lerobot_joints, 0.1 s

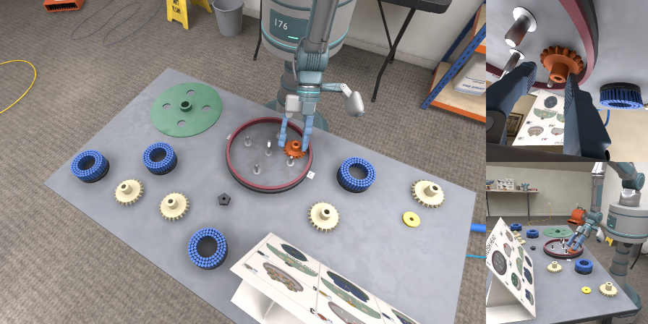R joints -28 62 122 1 -44 0, 522 254 50, 58 29 -76, -44 90 0, 51. Torso joints 292. Base. Camera 965 369 694, -41 -31 -86, -55 84 -5
{"j1.pos": -27.8, "j2.pos": 61.5, "j3.pos": 122.3, "j4.pos": 1.5, "j5.pos": -44.4, "j6.pos": 0.3, "grip.pos": 57, "t1.pos": 292.1, "forward.pos": 0.0, "left.pos": 0.0, "turn_left.pos": 0.0}

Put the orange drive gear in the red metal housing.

{"j1.pos": -27.9, "j2.pos": 61.4, "j3.pos": 122.3, "j4.pos": 1.6, "j5.pos": -44.2, "j6.pos": 0.3, "grip.pos": 12, "t1.pos": 292.1, "forward.pos": 0.0, "left.pos": 0.0, "turn_left.pos": 0.0}
